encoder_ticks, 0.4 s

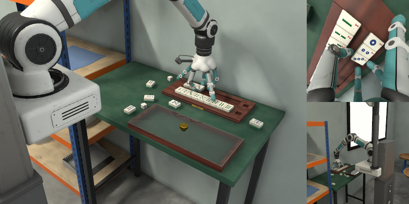R joints 4 60 73 -1 46 10, 716 -46 32, 2 -1 -100, 97 -24 2, 49, tips 0 -32 146, 107 -35 135, 20 27 146, -18 26 146, -110 -36 132. Torso joints 697. Base. Camera -209 -632 612, 63 58 -52, 68 -73 1
2092,2727,2875,2039,2574,2165,49,0,-32,146,107,-35,135,20,27,146,-18,26,146,-110,-36,132,697,0,0,2048

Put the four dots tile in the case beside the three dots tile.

2073,2668,2935,2035,2575,2021,51,0,-35,147,111,-36,131,19,27,147,-20,27,146,-112,-37,130,697,0,0,2048
